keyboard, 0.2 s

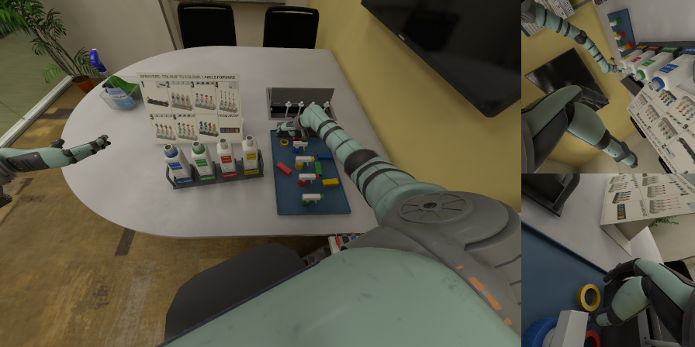R 140 606 602, 8 98 15, -90 0 44, 51, tips 13 7 105, 20 71 105, 6 71 105. L -398 308 277, -3 34 94, -100 0 -3, 81, tips 13 10 103, 18 -89 104, 3 -90 105. Base. Head -24 53. Camera 650, 3 84 54, 100 -3 0

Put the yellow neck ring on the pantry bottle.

R> f13 s1 x1
